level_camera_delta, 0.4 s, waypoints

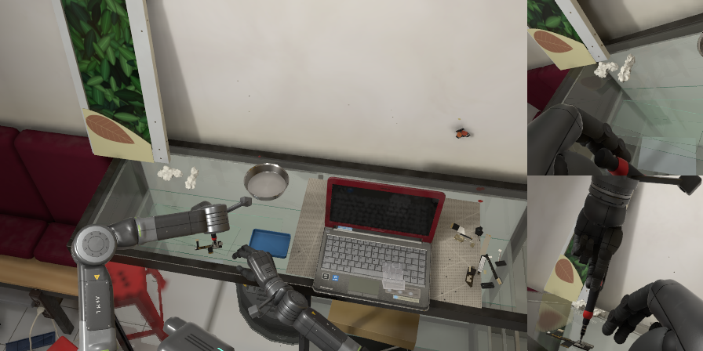R -133 1371 887, -62 57 53, -12 -74 66, 20, tips 15 29 125, 24 64 126, 6 64 125, -10 40 66, -21 39 60. L -214 1313 972, 1 100 8, 52 6 -85, 7, tips 15 -35 124, 25 -59 126, 6 -55 124, -10 -43 56, -22 -42 51. Camera 1422, -3 75 66, 100 5 0

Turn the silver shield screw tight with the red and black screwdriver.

R500500500500500500499t500500500m501500500r500500501l501500500 L499502501500556500493t504481493i496517493m500502499r500500500l500500500
